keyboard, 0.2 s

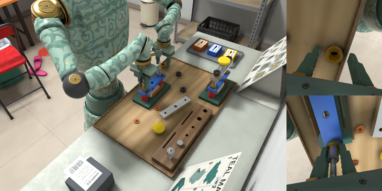R -22 706 766, 0 100 0, 79 0 -61, 21. L 80 786 1022, 0 100 0, -79 0 61, 54. Base. Camera 822, -3 71 70, 100 4 0

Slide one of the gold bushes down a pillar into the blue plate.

R> f1 w1
